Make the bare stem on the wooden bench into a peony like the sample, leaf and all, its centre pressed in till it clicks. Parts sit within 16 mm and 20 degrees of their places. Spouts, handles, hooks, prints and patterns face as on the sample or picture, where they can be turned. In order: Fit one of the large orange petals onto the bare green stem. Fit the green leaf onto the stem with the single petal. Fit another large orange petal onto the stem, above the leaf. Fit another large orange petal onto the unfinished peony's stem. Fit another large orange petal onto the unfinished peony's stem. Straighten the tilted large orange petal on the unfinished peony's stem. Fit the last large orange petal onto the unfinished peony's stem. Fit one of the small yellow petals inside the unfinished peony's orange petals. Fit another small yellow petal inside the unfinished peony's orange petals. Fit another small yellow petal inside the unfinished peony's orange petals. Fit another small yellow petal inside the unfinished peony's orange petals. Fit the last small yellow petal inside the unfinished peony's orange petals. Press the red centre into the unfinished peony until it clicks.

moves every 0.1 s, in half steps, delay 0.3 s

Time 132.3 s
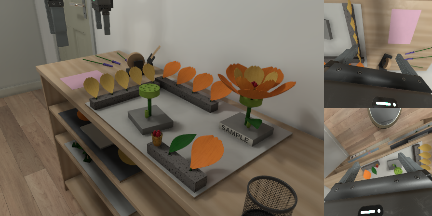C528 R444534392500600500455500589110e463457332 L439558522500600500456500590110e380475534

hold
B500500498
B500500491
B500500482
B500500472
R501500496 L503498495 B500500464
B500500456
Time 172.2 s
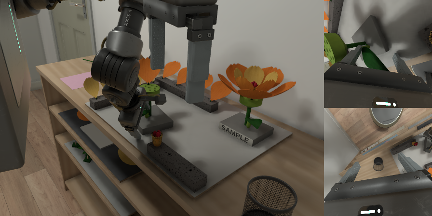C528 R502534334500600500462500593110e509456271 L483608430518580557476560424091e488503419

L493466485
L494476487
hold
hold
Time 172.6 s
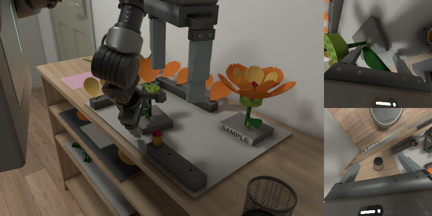C528 R503534335500600500462500593110e509456271 L483606429518581556475558423090e488500420

L503500501
hold
L498494494500498500504
L496484487
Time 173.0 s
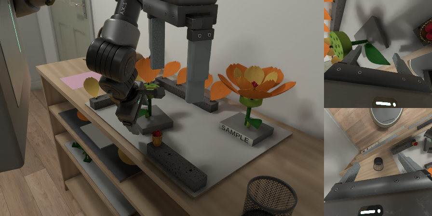C528 R502534334500600500462500593110e509456271 L483603428518581555475558422090e487497419

L492468475500500500500
L488450464
L486428458499498498500e477428468
L488404464498492494500e466404480
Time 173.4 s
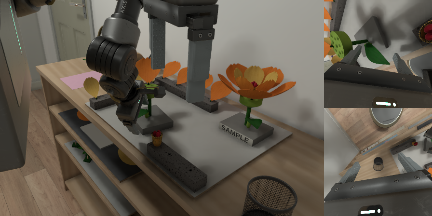C528 R503534334500600500462500593110e509456271 L482601426517582555476558422094e486495418

L490392482494480487500e453390505
L495394504489468480500e440378522
L502406531486454471500e436388547
L508422554482442464500e439412577
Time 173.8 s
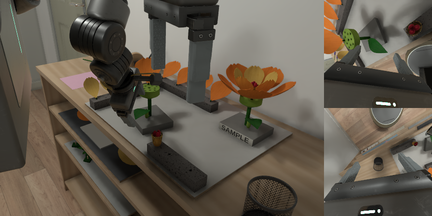C528 R503534334500600500462500593110e509455271 L480585419518582555480558421094e480477414

L512440572480436460500e448440602
L515456582478432459500e453460611
L516470585478428459500e457476610
L516480585478428461500e458488607
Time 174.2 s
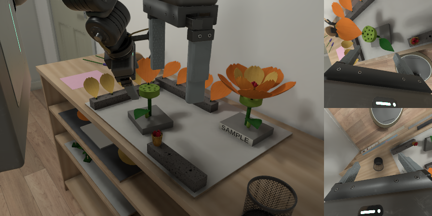C528 R502534334500600500462500593110e509456271 L480568425517584552519549415094e468459428

L517488587481428462500e457498603
L517492589481428462500e454506602
L517496589479428463500e453516604
L515498590479426463500e453524606
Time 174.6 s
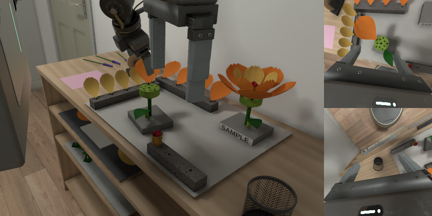C528 R503534334500600500462500593110e509455271 L484562442516587547568525431094e459456449

L515500588479426463500
L517502587480426465500
L519500587480426467500
L517500587480424467500
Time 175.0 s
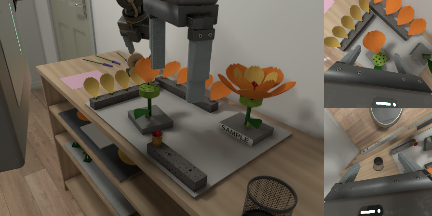C528 R502534334500600500462500593110e510455271 L487561460516589543596496472094e450460470

L517500587481424468500
L517502587481426468500e454528551
L517502589480424471500e458526544
L519500587480424471500
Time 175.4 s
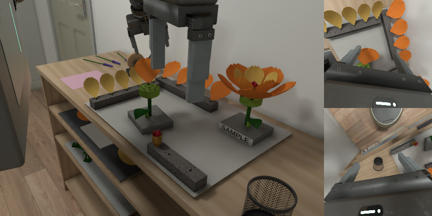C528 R503534334500600500462500593110e510455271 L491561477516591538593473526094e440466485

L517500587480424473500
L517500587480422473500
L517502587481422475500
L517504587481422475500
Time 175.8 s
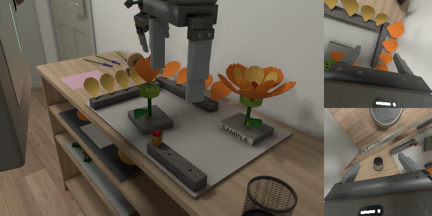C528 R502534334500600500462500593110e509455271 L494562492516593534566465567094e434470491

L519510587482422477500
L517518583482422477500
L515534577482422479500
L514552567480420479500
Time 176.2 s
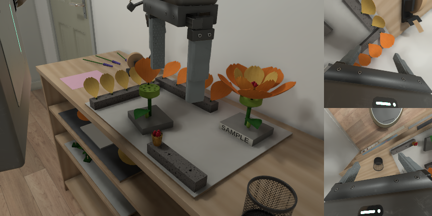C528 R502534334500600500462500593110e509455271 L498562512515595528508470595094e430479499

L510576549481422481500e515576520
L505602528483424480500e511584521
L502618512486434484500
L501616502490454489500e509586514
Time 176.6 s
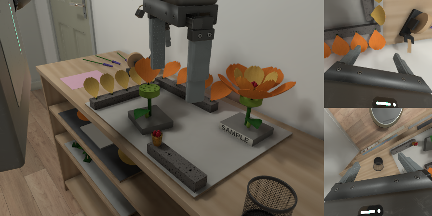C528 R502534334500600500462500593110e509455271 L501570527514596523453486587094e433491502

L499594498494472494500
L497566499
L502534499
L499514498
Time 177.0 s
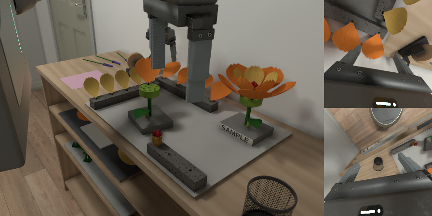C528 R502534334500600500462500593110e509455271 L501592529514597520422499562094e435507505

L501502497
hold
hold
L500508500
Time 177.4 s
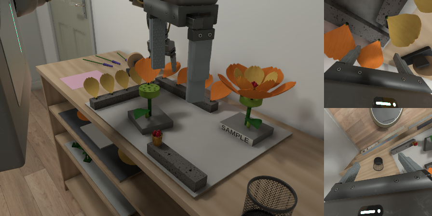C528 R503534334500600500462500593110e509455271 L501599529514597520420500560094e435510505

L500516500
L498530501
L501536502
L505528509
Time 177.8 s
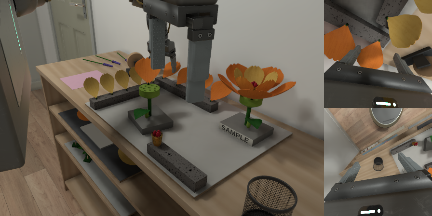C528 R502534334500600500462500593110e509455271 L501601529515597520420500560094e435511505

L513510515
L518494521500498500500
L521488525
L521486525
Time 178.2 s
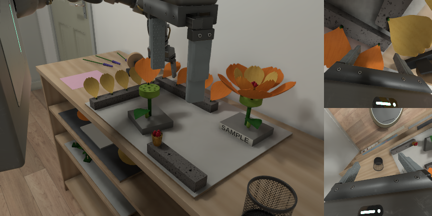C528 R502534334500600500462500593110e509455271 L502606531515597520420500560094e437514504

L518486523
L515488520
L512490517
hold
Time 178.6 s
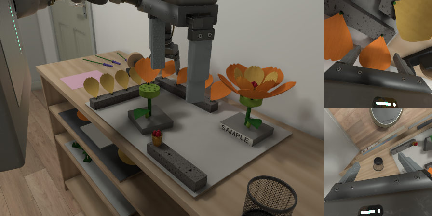C528 R503534334500600500462500593110e509455271 L506603535514597520419500559094e442515501

hold
hold
L500500500500500500497
L500500500500500500496
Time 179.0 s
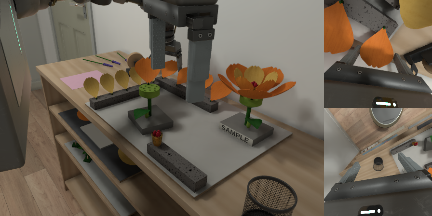C528 R503534334500600500462500593110e509455271 L508602538514597520419500559094e445515500

hold
L500500500500500500497
L500498500
hold
L500500500499500498497
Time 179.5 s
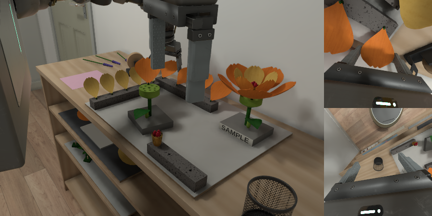C528 R503534334500600500462500593110e509455271 L508602538514597520419500559088e445515500

L500500500
L500500500500500500500
L500498500500500500497
hold
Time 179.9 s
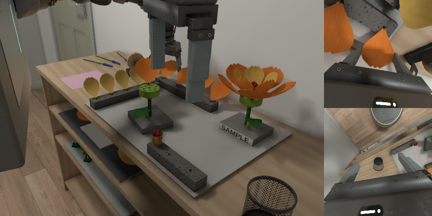C528 R503534334500600500462500593110e509455271 L508602538515597520419500559085e445515500

L500496500
L500496500500500500497
hold
hold
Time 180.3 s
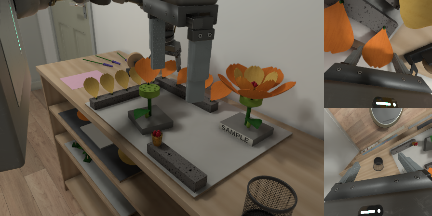C528 R503534334500600500462500593110e509455271 L508602538515597520419500559082e444515500

L500500500500500500497
hold
hold
L499498498500500500497
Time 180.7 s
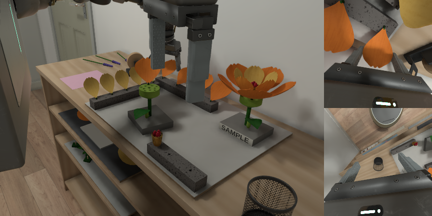C528 R502534334500600500462500593110e509455271 L508601538515597520419500559078e444514500

hold
hold
L500498500
hold
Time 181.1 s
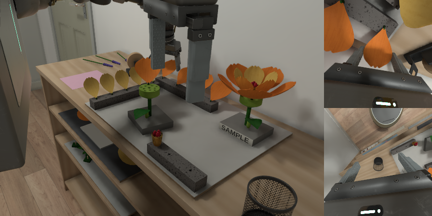C528 R503534334500600500462500593110e509455271 L508601538515597520419500559074e444514500

hold
L500488500
L500474500
L500458500
L498450494
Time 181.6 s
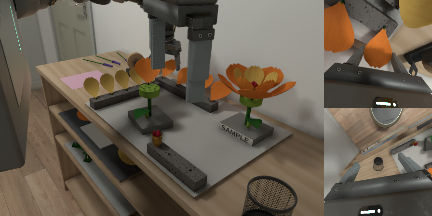C528 R503534334500600500462500593110e509455271 L508601538515597520419500559074e444514500

L492436471501506502500
L485428442499516504500
L478428408497538511500
L471438389495558516500e472440503
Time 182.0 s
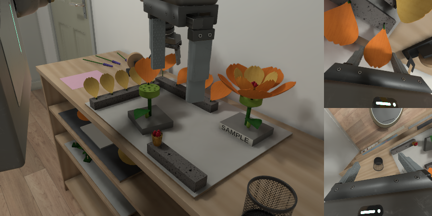C528 R503534334500600500462500593110e509455271 L507591536515597520420500560074e442508501

L470448386494574521500
L473454393494582521500
L474458397492586520500e495442485
L474458399489586516500e496442482
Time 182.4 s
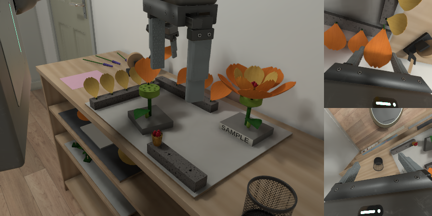C528 R502534334500600500462500593110e509455271 L503578516512598513445495584074e436497502

L472458398488586515500
L472458398487586511500
L474456399486586509500
L475456401484586508500e501452478
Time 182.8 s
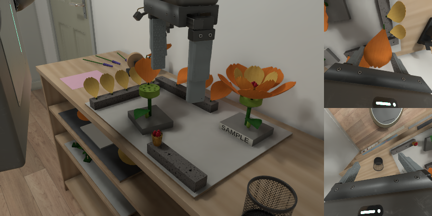C528 R503534334500600500462500593110e509456271 L497570496505600503501497600074e434487500

L476456398483586506500e501444472
L474456397482586502500e502450474
L474456397481586500500e501464478
L474456397478586499500e502468480
